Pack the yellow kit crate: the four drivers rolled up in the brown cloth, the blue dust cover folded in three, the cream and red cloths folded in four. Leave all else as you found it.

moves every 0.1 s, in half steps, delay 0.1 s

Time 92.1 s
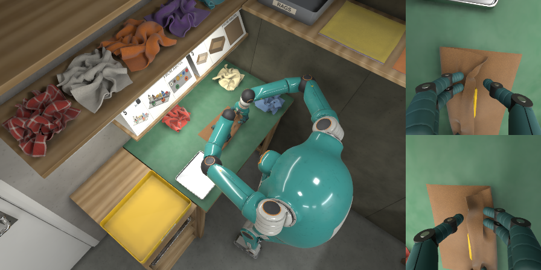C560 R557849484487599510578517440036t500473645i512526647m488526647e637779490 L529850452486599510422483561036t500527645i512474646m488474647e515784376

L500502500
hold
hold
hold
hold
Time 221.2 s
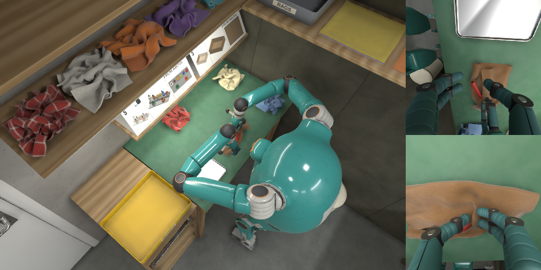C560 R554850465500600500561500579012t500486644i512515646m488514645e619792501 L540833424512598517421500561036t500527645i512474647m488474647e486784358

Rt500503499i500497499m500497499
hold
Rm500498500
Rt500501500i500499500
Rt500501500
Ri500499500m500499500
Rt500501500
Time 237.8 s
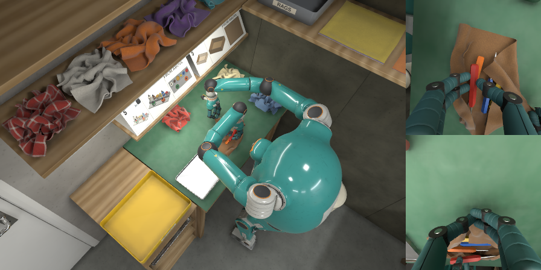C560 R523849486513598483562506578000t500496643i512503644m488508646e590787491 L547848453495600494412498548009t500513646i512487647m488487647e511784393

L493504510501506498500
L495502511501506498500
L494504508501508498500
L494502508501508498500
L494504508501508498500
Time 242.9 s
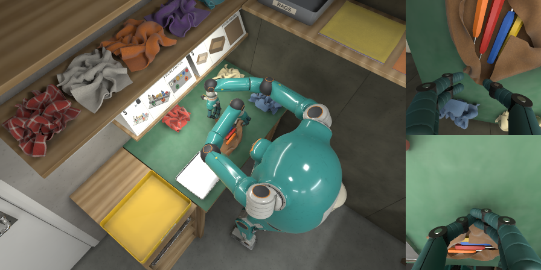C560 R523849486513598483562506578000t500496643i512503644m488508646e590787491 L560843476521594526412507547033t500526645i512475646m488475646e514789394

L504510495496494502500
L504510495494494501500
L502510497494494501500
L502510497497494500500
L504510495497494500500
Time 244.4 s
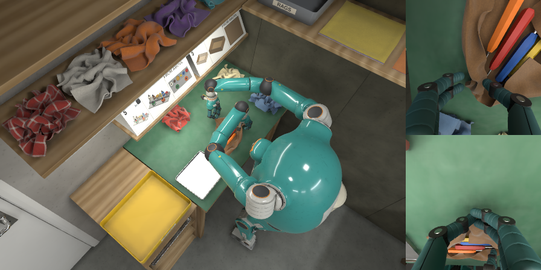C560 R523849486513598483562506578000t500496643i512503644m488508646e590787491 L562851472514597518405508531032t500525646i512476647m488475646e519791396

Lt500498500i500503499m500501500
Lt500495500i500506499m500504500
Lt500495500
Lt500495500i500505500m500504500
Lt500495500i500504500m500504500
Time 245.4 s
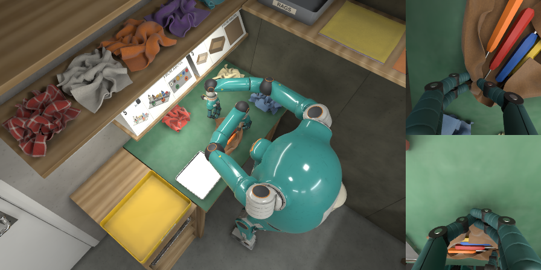C560 R523849486513598483562506578000t500496643i512503644m488508646e590787491 L562851472514597518405507531011t500514646i512486646m488484646e519791396

Lt500495500m500504500
Lt500495500i500505500m500504500
Lt500495500i500505500m500504500
Lt500495500i500505500m500504500
Lt500494500i500505500m500504500
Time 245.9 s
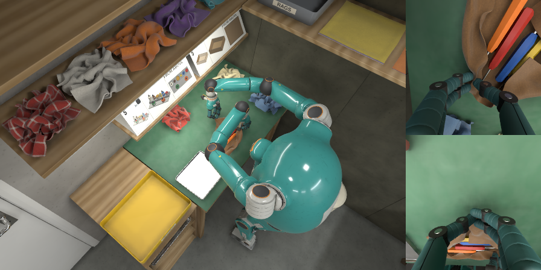C560 R523849486513598483562506578000t500496643i512503644m488508646e590787491 L562851472514597518405507531000t500507646i512492647m488489646e519791396

Li500506499m500505500
Lt500495499i500507499m500505500
Lt500497498i500503498m500505500
Lt500497498i500503498m500505500
Lm500506500
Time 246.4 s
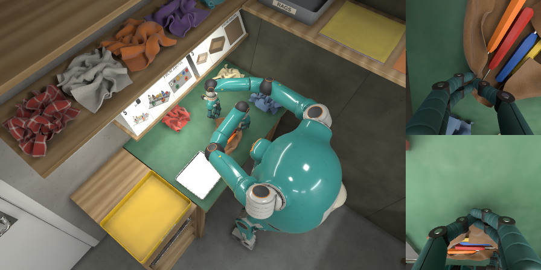C560 R523849486513598483562506578000t500496643i512503644m488508646e590787491 L562851472514597518405507531000t500506647i512492648m488495647e519791396

Lt500494498i500506498m500502499
Lt500491496i500509497m500503498
Lt500490496i500510497m500503497
hold
hold
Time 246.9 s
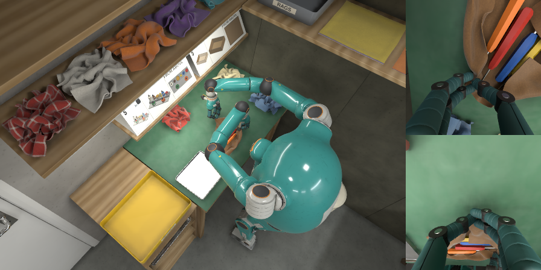C560 R523849486513598483562506578000t500496643i512503644m488508646e590787491 L562851472514597518405507531000t500505647i512492648m488498646e519791396

hold
hold
hold
L500500500500502500500
L504500498500504500500
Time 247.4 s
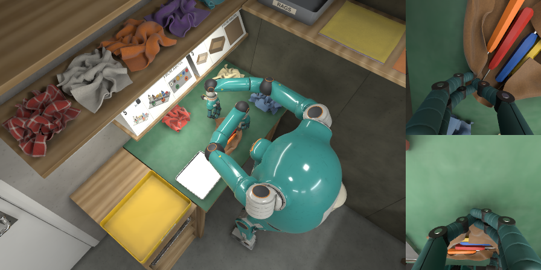C560 R523849486513598483562506578000t500496643i512503644m488508646e590787491 L562851472514597518405507531000t500505647i512492648m488498645e519791396

L508498496500506500500
L511498495500508500500
L511498495500506500500
L511500495502504501500
L511500495502504501500
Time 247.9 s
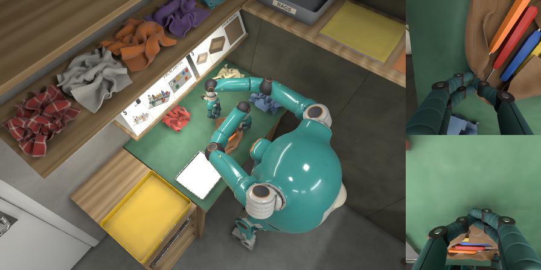C560 R523849486513598483562506578000t500496643i512503644m488508646e590787491 L565851471514597518407507536000t500505647i512492648m488498645e519791396

L511500495500506500500
L512500497499506502500
L510500497500506503500
L510500497502508501500
L510500497502508501500
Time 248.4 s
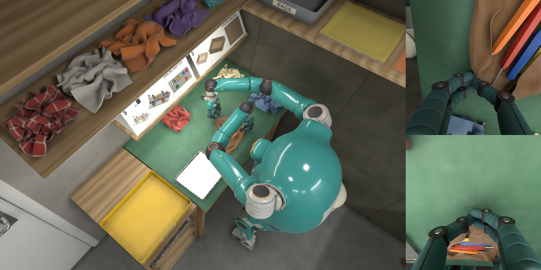C560 R523849486513598483562506578000t500496643i512503644m488508646e590787491 L567851470514597517409506541000t500505647i512492648m488498645e520791397

L511502495502506501500
L511502495500506500500
L511502495500506500500
L511500495502506501500
L512500497502506501500
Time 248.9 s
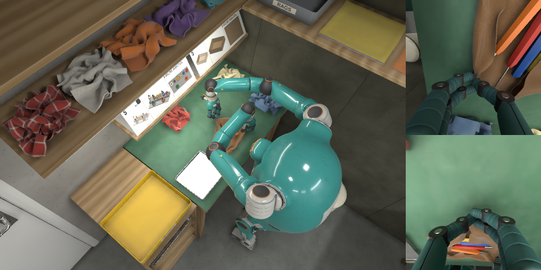C560 R523849486513598483562506578000t500496643i512503644m488508646e590787491 L570851469514597518412505547000t500505647i512492648m488498645e521791397

L512502497
L511502495500504500500
L511502495500506500500
R500500500 L511502495502506501500
L512502497502504501500
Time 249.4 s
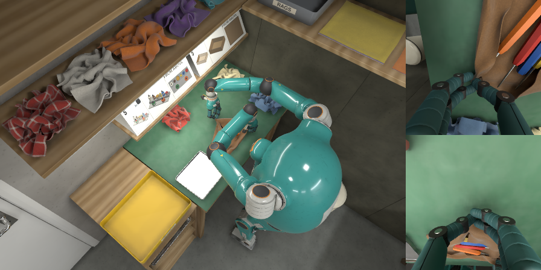C560 R523849486513598483562506578000t500496643i512503644m488508646e590787491 L573852468515597518414504551000t500505647i512492648m488498645e521792397

L512502497500504500500
L511502495500504500500
L508502496499504502500
hold
hold
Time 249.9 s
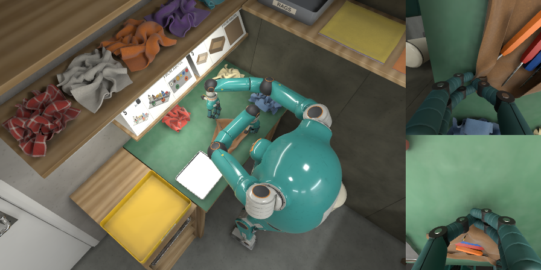C560 R523849486513598483562506578000t500496643i512503644m488508646e590787491 L576852467514597517416503554000t500505647i512492648m488498645e522792398

L500500500
hold
hold
hold
hold
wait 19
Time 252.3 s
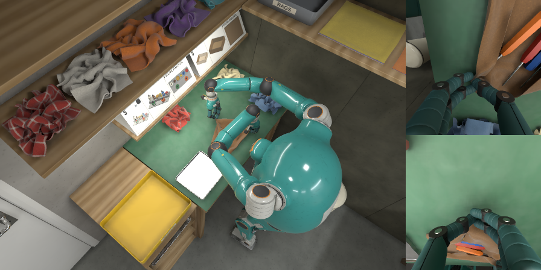C560 R523849486513598483562506578000t500496643i512503644m488508646e590787491 L576852467514598517416503554000t500505647i512492648m488498645e523792398

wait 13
Lt500493496i500508496m500500499
Lt500501498i500501498m500493501
Lt500511499i500493498m500486501
Lt500514500i500490499m500485502
Lt500514500i500489499
Lt500507500i500493500
Li500497500
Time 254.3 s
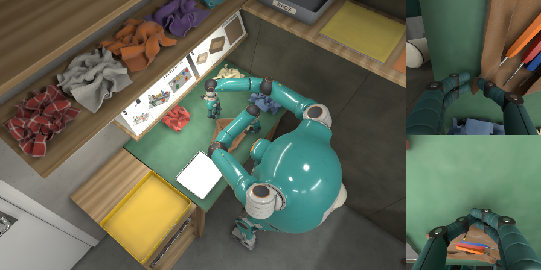C560 R523849486513598483562506578000t500496643i512503644m488508646e590787491 L576852467514598517416503554015t500517646i512484647m488485647e523792398

hold
hold
hold
L500486500499502502500t500501500i500499500m500498500
L498472499498506506500t500502500i500497500m500497500
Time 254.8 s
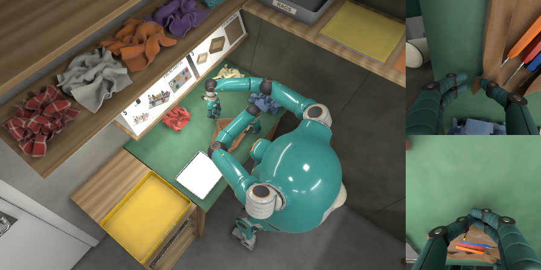C560 R523849486513598483562506578000t500496643i512503644m488508646e590787491 L576852467514598517416503554020t500520646i512482647m488482647e523792398

L495464496496514509500m500497500
L487466491493522510500i500498500
L472472487490526510500t500501500
L454482484490528510500
L444490482490526510500
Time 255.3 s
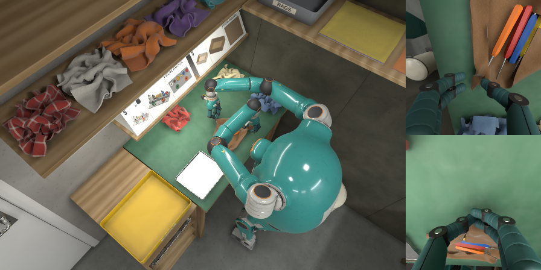C560 R523849486513598483562506578000t500496643i512503644m488508646e590787491 L571843465508599509427499568025t500522646i512479647m488479647e522785400

L438492480493524510500
L436492479494522508500
L438494480493520507500
L450496484494516505500
L464498489496512505500
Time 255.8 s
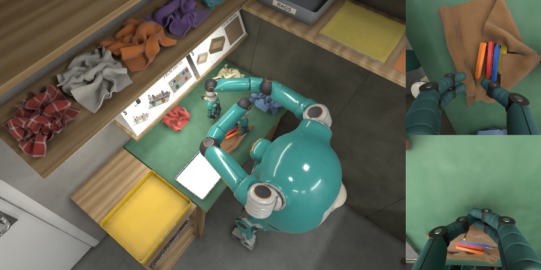C560 R523849486513598483562506578000t500496643i512503644m488508646e590787491 L555841459502600502443500582026t500522646i512479647m488479647e513780396

L482498494
hold
hold
hold
L500506500504502505500
L499510502507502510500
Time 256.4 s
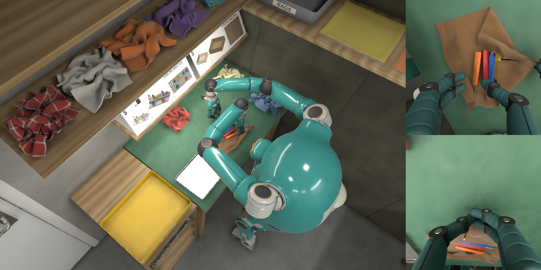C560 R523849486513598483562506578000t500496643i512503644m488508646e590787491 L551841458500600501446499584026t500522646i512479647m488479647e511779395

L498514503513504517500e503506500
L498518503516504522500
L499520502517504524500
L499520502517504524500
L499522502513504519500
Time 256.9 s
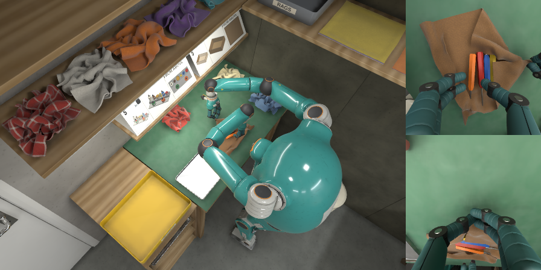C560 R523849486513598483562506578000t500496643i512503644m488508646e590787491 L550845459484598513451481585026t500522646i512479647m488479647e512780395

L500526500509502514500
L500524500506500509500
L501520498
L500512500
hold
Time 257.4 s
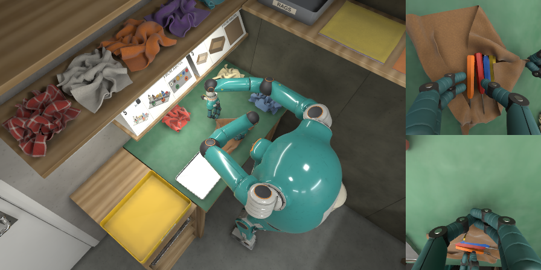C560 R523849486513598483562506578000t500496643i512503644m488508646e590787491 L550851459473594521456469584026t500522646i512479647m488479647e514782396

hold
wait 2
L496500502501496498500
L495500504502492497500
L491500506502490497500
L491500506504488498500
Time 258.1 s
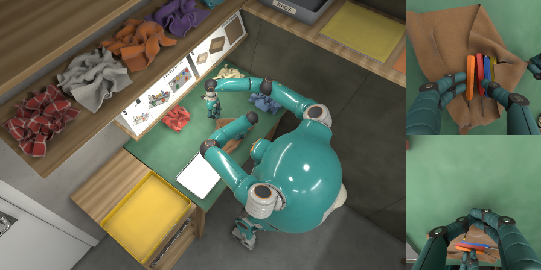C560 R523849486513598483562506578000t500496643i512503644m488508646e590787491 L549852460473594521453469582026t500522646i512479647m488479647e514782396

L493500507505486496500
L493500507504488498500
L494498505502492497500
L498498503501496498500
L499500502
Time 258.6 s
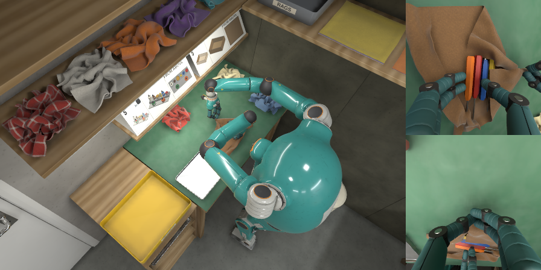C560 R523849486513598483562506578000t500496643i512503644m488508646e590787491 L547852461474594521444467576026t500522646i512479647m488479647e513783395

hold
hold
hold
L502490497501494496500
L502480494499486492500
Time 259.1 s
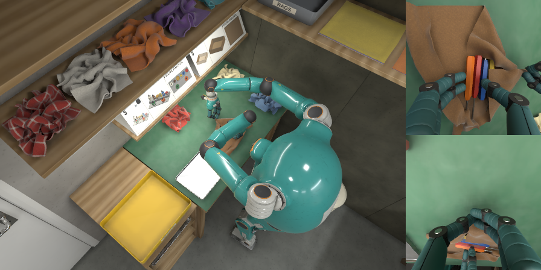C560 R523849486513598483562506578000t500496643i512503644m488508646e590787491 L547852461473594521443467575026t500522646i512479647m488479647e513783395

L499476492498480489500
L495476494497474488500
L492482494497470488500
L489490495497468488500
L487494493498468489500
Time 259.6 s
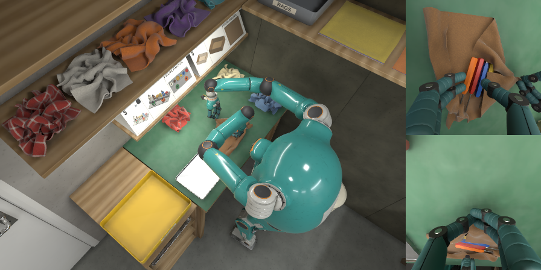C560 R523849486513598483562506578000t500496643i512503644m488508646e590787491 L547846459480597514426475563026t500522646i512479647m488479647e511783394

L486494492498468489500
L481494492497470490500
L480494490497470490500
L475494490498468489500
L474494489498468489500t500501500i500499500m500499500
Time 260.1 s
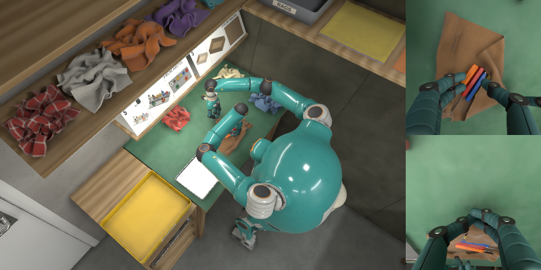C560 R523849486513598483562506578000t500496643i512503644m488508646e590787491 L542844457486599507409485538026t500522646i512479647m488479647e509784391

L474494489495470489500
L472494487497470490500
L471496486498470489500
L471496486498470489500
L477496488497476490500
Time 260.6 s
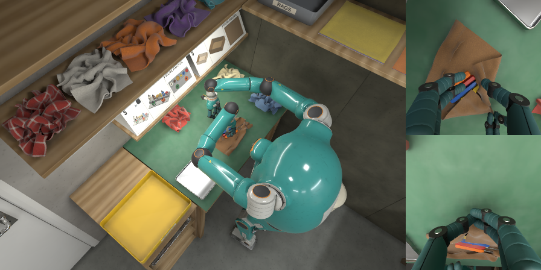C560 R523849486513598483562506578000t500496643i512503644m488508646e590787491 L535843454495600502401495510027t500523646i512478647m488478647e504786386

L481496492499482494500
L491498496500490497500
hold
hold
hold
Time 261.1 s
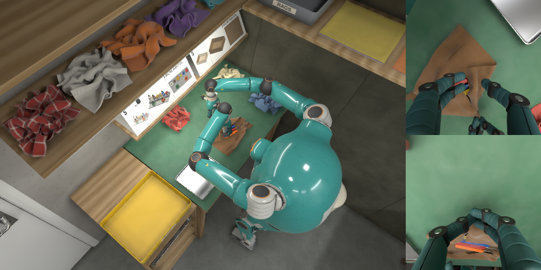C560 R523849486513598483562506578000t500496643i512503644m488508646e590787491 L531842452500600501400500496028t500523646i512478647m488478647e502787383

L499504502
L497510500499498502500
L498512499t500499500i500501500m500501500
L498510499500498500500
L497510498
L497512498500498500500
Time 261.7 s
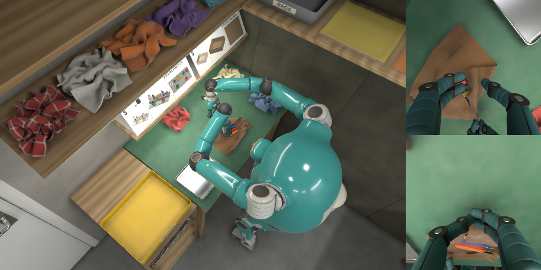C560 R523849486513598483562506578000t500496643i512503644m488508646e590787491 L531844452500600500400500495027t500522646i512478647m488479647e502788383

L497512498
L498512499500498500500
L498510499
L498510499500498500500
L497512498500498500500
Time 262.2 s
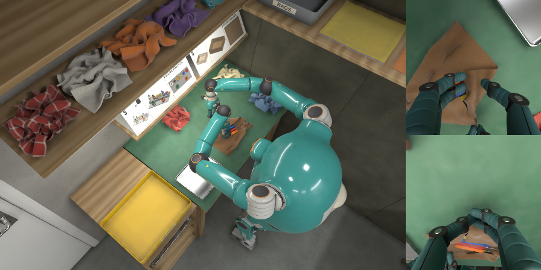C560 R523849486513598483562506578000t500496643i512503644m488508646e590787491 L530847451500600500400500493026t500522646i512479647m488479647e502790382

L497512498500498500500
L497510500500498500500
L497510500500498500500
L498512499500498500500
L497512498
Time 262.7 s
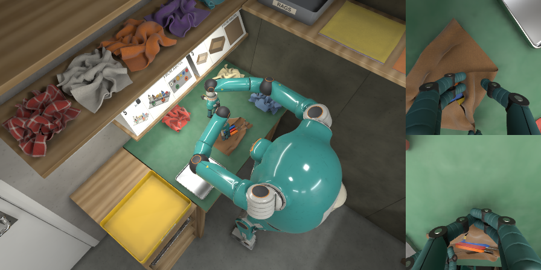C560 R523849486513598483562506578000t500496643i512503644m488508646e590787491 L530850451500600500400500491026t500522646i512479647m488479647e502791382

L497510498500498500500
L497510498
hold
hold
hold
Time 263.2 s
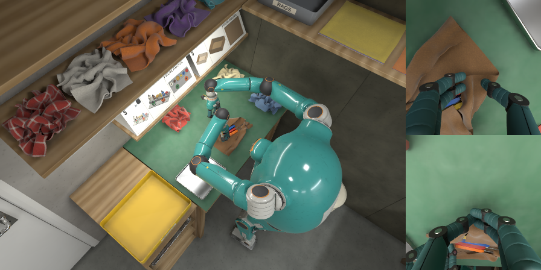C560 R523849486513598483562506578000t500496643i512503644m488508646e590787491 L529853450500600500401500490026t500522646i512479647m488479647e502792381

Lt500495500i500505500m500506500
hold
Lt500495500i500505500m500506500
Lt500495500i500505500m500506500
Lt500495500i500505500m500506500
Lt500495500i500505500m500506500
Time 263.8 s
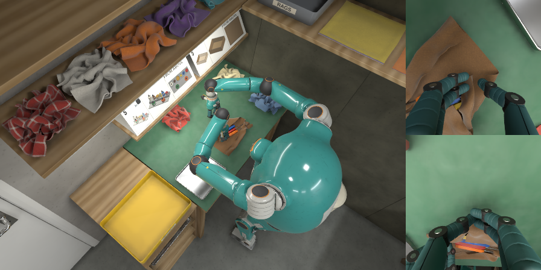C560 R523849486513598483562506578000t500496643i512503644m488508646e590787491 L529853450500600500401500490013t500516646i512485647m488486647e502792381

Lt500495500i500505500m500506500
Lt500495500i500505500m500506500
Lt500495500i500505500m500506500
Lt500495500i500505500m500507499
Lt500495500i500505500m500506499
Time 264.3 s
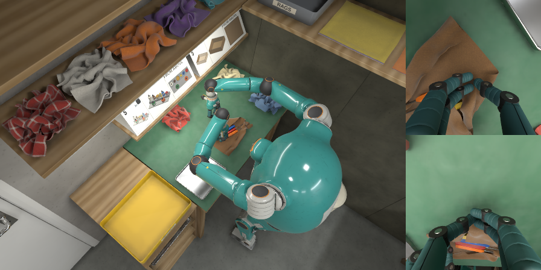C560 R523849486513598483562506578000t500496643i512503644m488508646e590787491 L529853450500600500401500490000t500508646i512492647m488495647e502792381

Lt500495500i500505500
Lt500495500i500506500
Lt500497499i500502499m500503499
Lt500493496i500505497m500507497
Lt500491496i500506497m500508497
Lt500491496
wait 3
L500498500
L499494502500502500500
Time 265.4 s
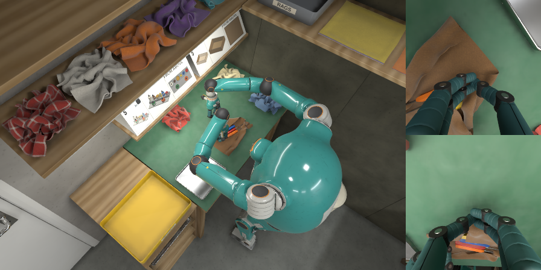C560 R523849486513598483562506578000t500496643i512503644m488508646e590787491 L529853450500600500401500490000t500503646i512497647m488498647e502792381

L497490500500504500500
L496490499500504500500
L496490499500504500500
L494490501500504500500
L494490501500504500500
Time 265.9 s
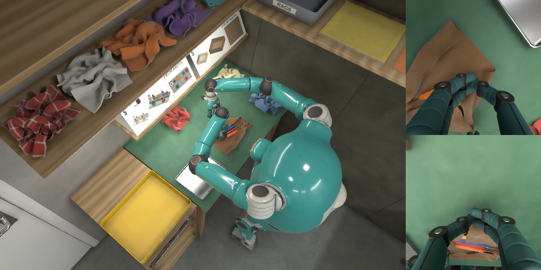C560 R523849486513598483562506578000t500496643i512503644m488508646e590787491 L528850450500600500400500493000t500503646i512497647m488498647e502791381

L494490501500506500500t500502500i500499500m500498499
L494490501500510500500
L492492501500510500500
L492492501500512500500
L490494500500512500500t500499499i500501499m500501499
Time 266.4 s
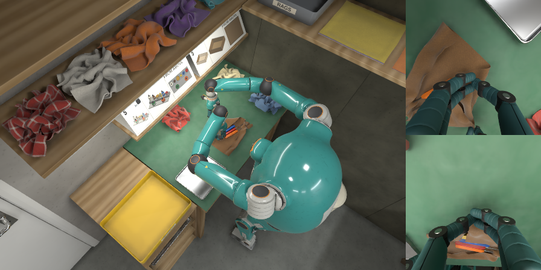C560 R523849486513598483562506578000t500496643i512503644m488508646e590787491 L526848451500600500400500501000t500505646i512496647m488496647e501789381

L490494500500510500500
L490496500500510500500
L489496502500510500500t500498499i500501499
L489496502500510500500i500502499m500502499
L492496501500510500500
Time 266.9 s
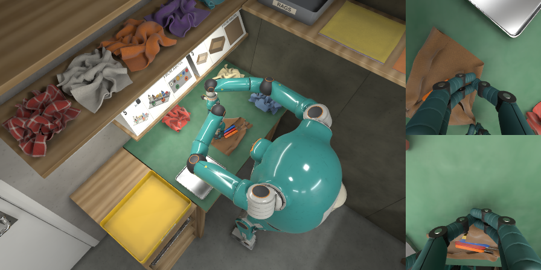C560 R523849486513598483562506578000t500496643i512503644m488508646e590787491 L523846451500600500401500511000t500505645i512496646m488496646e500787380

L492496501500508500500t500498499
L492496501500506500500m500502500
hold
hold
hold
hold
Li500501500m500501499
hold
hold
hold
hold
Li500502499
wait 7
L503500500500498500500t500499500i500501500
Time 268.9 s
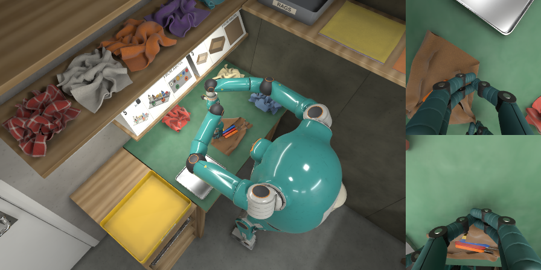C560 R523849486513598483562506578000t500496643i512503644m488508646e590787491 L522846451500600500401500516000t500505645i512496646m488496646e499786380

L506502499500494500500t500502500i500498500m500498500
L510502500500492500500t500508500i500492500m500492500
L513502499500490500500t500505500i500495500m500495500
L514502498500488500500t500511500i500489500m500489500
L514502498500486500500t500504500i500495500m500496500
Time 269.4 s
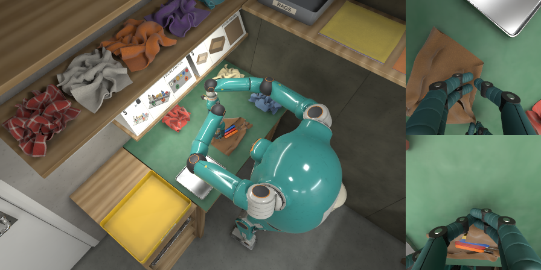C560 R523849486513598483562506578000t500496643i512503644m488508646e590787491 L524846451500600500400500509002t500510645i512491646m488491646e499787381

L513502499500486500500t500510500i500490500m500490500
L511502498498488499500t500504500i500496500m500496500
L512502497498488499500t500509500i500491500m500490500
L513502499500488500500t500504500i500496500m500495500
L510502500500490500500t500507500i500493500m500493500
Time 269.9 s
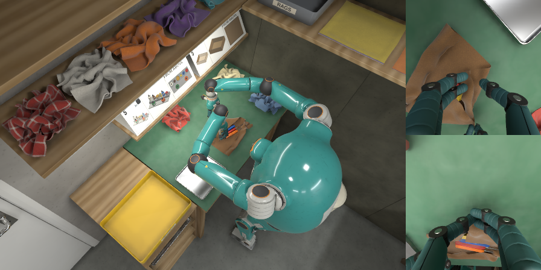C560 R523849486513598483562506578000t500496643i512503644m488508646e590787491 L527846450500600500400500497022t500521645i512481646m488481646e500788381

L508502499500492500500
hold
hold
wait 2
L500502500
L498506499500498500500
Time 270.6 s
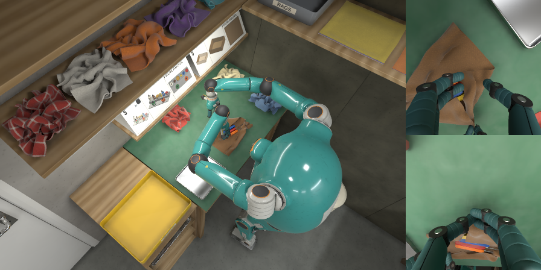C560 R523849486513598483562506578000t500496643i512503644m488508646e590787491 L529847450500600500400500493033t500526645i512476646m488476646e501789381

L496510499500496500500t500498500i500501500m500501500
L496512499500494500500t500495499i500504499m500503499
L497512498t500499500i500501500m500501500
L498512499500496500500i500499500m500500501
L497510498500496500500i500499501m500499501
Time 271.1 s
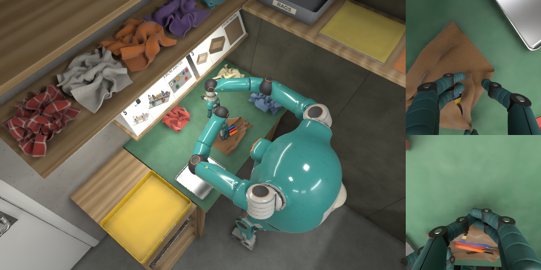C560 R523849486513598483562506578000t500496643i512503644m488508646e590787491 L528850450500600500401500489029t500523645i512478646m488477646e501790381

L497510498500496500500
L496510499500494500500
L496512499
L498512499500496500500
L497510498500496500500
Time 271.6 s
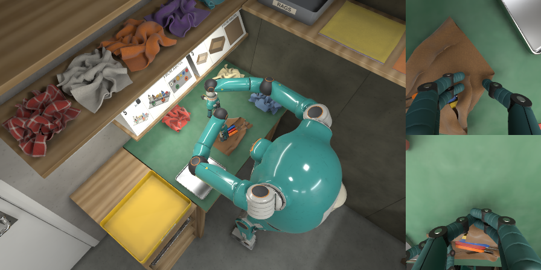C560 R523849486513598483562506578000t500496643i512503644m488508646e590787491 L527853450500600500401500485031t500525645i512476647m488476647e501792380

L497508500502496501500
hold
hold
hold
hold
